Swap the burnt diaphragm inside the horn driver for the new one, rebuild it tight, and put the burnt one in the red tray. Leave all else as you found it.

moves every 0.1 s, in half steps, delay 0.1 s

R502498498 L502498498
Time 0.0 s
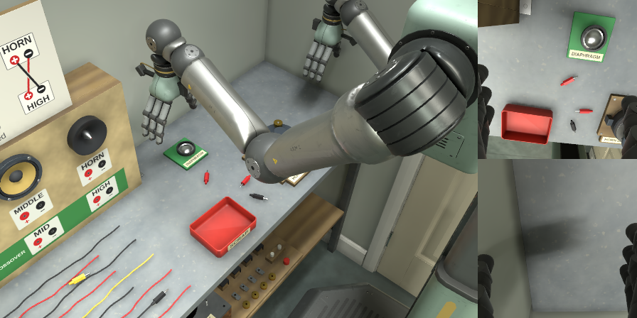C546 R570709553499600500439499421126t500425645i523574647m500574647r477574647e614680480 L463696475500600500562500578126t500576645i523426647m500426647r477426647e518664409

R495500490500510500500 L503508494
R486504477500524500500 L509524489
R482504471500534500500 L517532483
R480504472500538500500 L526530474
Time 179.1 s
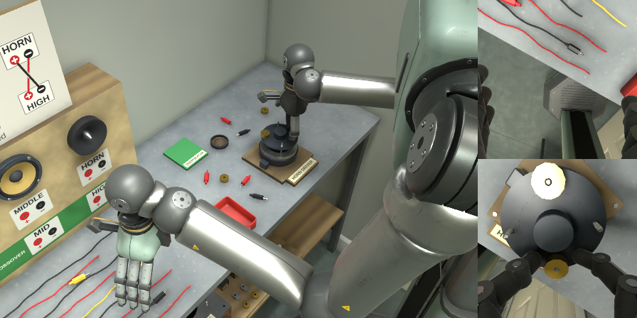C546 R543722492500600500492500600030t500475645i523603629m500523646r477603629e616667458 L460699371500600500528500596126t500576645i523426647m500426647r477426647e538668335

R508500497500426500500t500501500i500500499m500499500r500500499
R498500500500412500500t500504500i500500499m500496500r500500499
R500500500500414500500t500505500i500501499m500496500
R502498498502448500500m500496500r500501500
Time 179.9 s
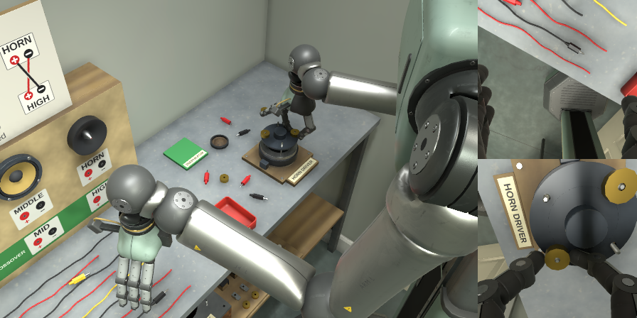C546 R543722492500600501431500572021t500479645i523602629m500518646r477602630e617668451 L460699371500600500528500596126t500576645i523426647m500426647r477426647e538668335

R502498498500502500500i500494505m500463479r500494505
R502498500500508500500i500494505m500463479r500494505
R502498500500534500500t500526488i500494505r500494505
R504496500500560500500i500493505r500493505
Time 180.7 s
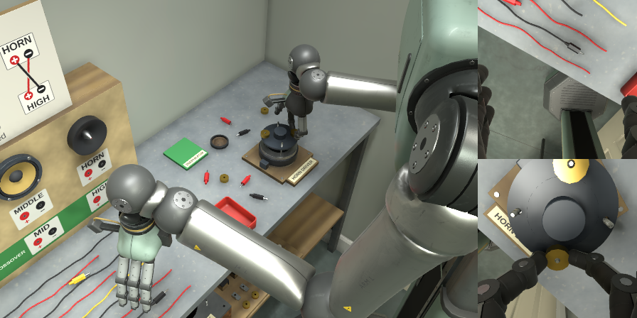C546 R543723492500600500482500598017t500482644i523589640m500517646r477588640e617667456 L460699371500600500528500596126t500576645i523426647m500426647r477426647e538668335

R502498498500574500500i500498501e499498512
R502498498500574500500i500498501r500494503e498500502
R502498498500572500500i500497501
R502498498500568500500e497500510
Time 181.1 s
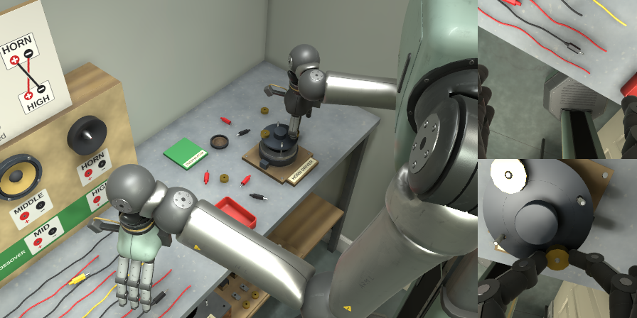C546 R544723492501600500537500593017t500482644i523585642m500517646r477581644e617667459 L460699371500600500528500596126t500576645i523426647m500426647r477426647e538668335

R502498498500544500500r500497501
Ri500496502
R502498498500500500500
hold
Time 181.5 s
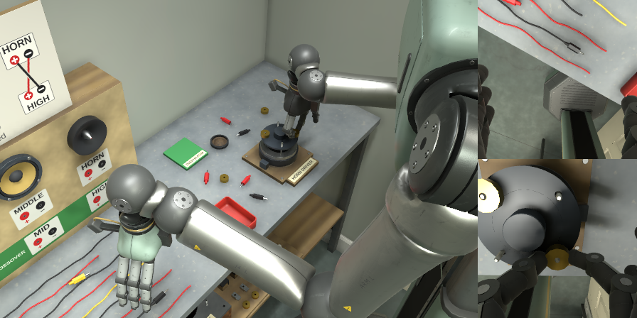C546 R544723492501600500559500581017t500482644i523580644m500517646r477578645e617667460 L460699371500600500528500596126t500576645i523426647m500426647r477426647e538668335

hold
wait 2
R502498498500500502500t500522490m500466481
R502496498500498502500t500510496m500483493
Rt500499500m500499500
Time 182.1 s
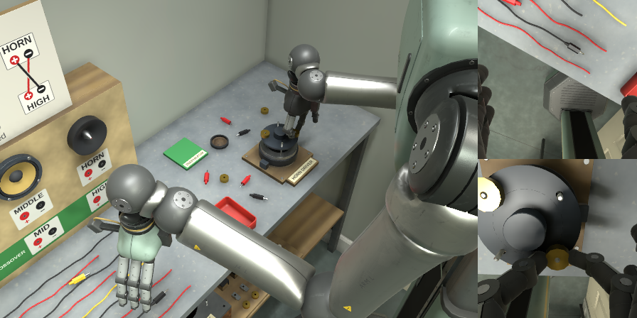C546 R544723492500600500558500582017t500482644i523578645m500517646r477577645e617667459 L460699371500600500528500596126t500576645i523426647m500426647r477426647e538668335

Rm500501500
Rt500499500
hold
Rt500498500m500501500
Rt500497500m500502500
Rt500496499m500502499
Rt500499500
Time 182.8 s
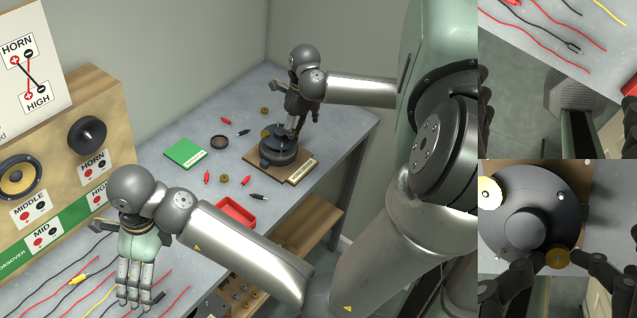C546 R544722492500600500557500582024t500478644i523578645m500520646r477577645e617667459 L460699371500600500528500596126t500576645i523426647m500426647r477426647e538668335

Rt500499500i500511494m500502500r500511494
Rt500499501i500515491r500514492
Ri500516491m500502501r500514492
R504498498t500499501i500515490r500516490
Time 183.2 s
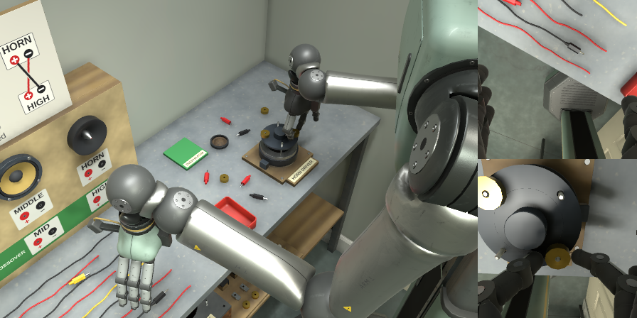C546 R544722492500600500557500582028t500476644i523585642m500522646r477584642e617667459 L460699371500600500528500596126t500576645i523426647m500426647r477426647e538668335

R502488498i500511492r500512491
R502472498t500499500i500507494
R498458498500492500500r500504497
R490450499500480500500i500503497r500502498
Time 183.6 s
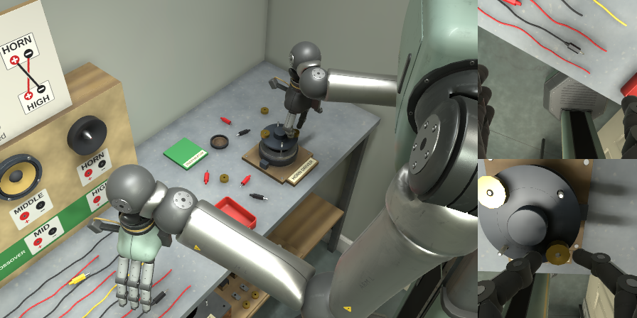C546 R544719491500600500557500582030t500475645i523600632m500523647r477599633e618666462 L460699371500600500528500596126t500576645i523426647m500426647r477426647e538668335

R474454498500472500500i500503497r500502498
R453466496500468500500r500504496
R439482495498466500500r500504496
R433498494498466500500i500504496r500507494
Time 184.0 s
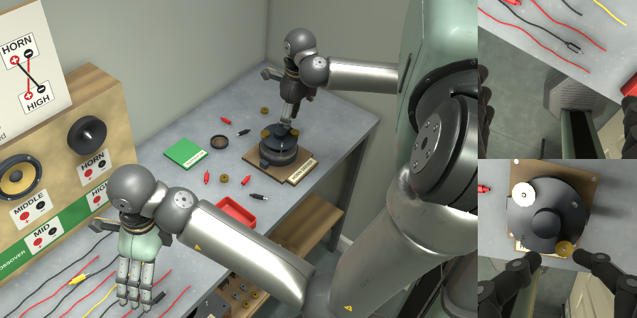C546 R538710491500600500540500591030t500475645i523600632m500523647r477597634e616664471 L460699371500600500528500596126t500576645i523426647m500426647r477426647e538668335

R437512493500468500500r500507494
R443522493500468502500r500504496
R453528494500468502500r500502498
R468532497500468500500
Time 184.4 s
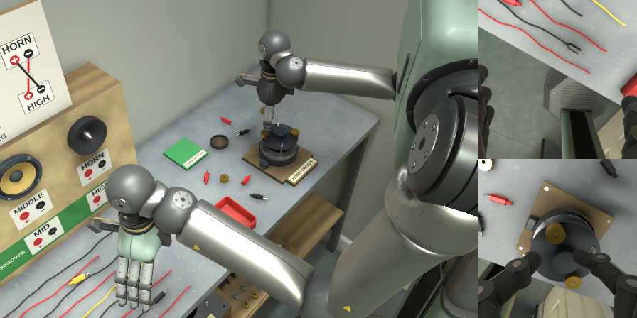C546 R523713490500600500516500599030t500475645i523600631m500523647r477602629e603667469 L460699371500600500528500596126t500576645i523426647m500426647r477426647e538668335

R480534498500472500500
R492532499500482502500
R500524498500490502500
hold
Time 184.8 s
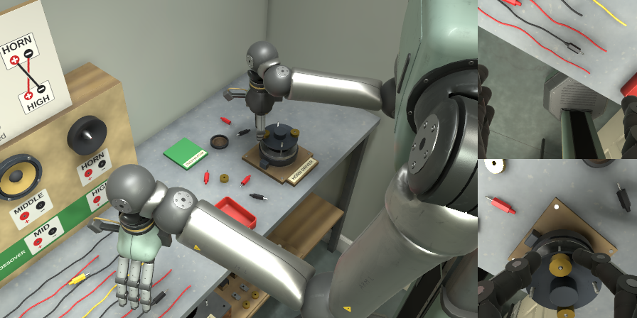C546 R518720490500600499496501600030t500475645i523600631m500523647r477603629e597670462 L460699371500600500528500596126t500576645i523426647m500426647r477426647e538668335

R502500500
R502498500
hold
R501498488
